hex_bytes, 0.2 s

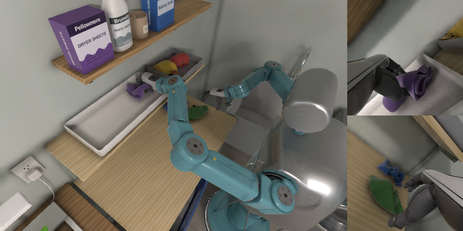R 246 786 795, -12 99 8, -71 -14 69, 79, tips 15 0 125, 21 94 126, 4 94 126. L -124 585 687, -43 86 29, 71 52 -48, 9, tips 6 -35 123, 21 -55 124, 4 -62 126. Base. Camera 1787, 2 75 66, 100 -3 0

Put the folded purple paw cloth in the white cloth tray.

8008008008008008002AB80080080080080080080080080080A8097EA7D781F814CB97E29BB87680C6938517FF6E2831800800800
